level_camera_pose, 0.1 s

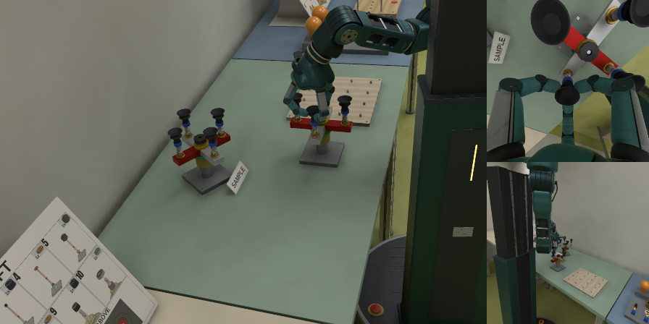R 86 718 1140, 0 100 0, 97 0 -24, 24, tips 0 -21 136, 17 10 136, -16 9 137. Base. Camera 877, -7 59 81, 99 12 0
R522680535500600500597500476024t500500500i500500500m500500500 B500500500

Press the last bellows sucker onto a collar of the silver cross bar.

R522680535500600500597500476008t500501500i498498498m502498499
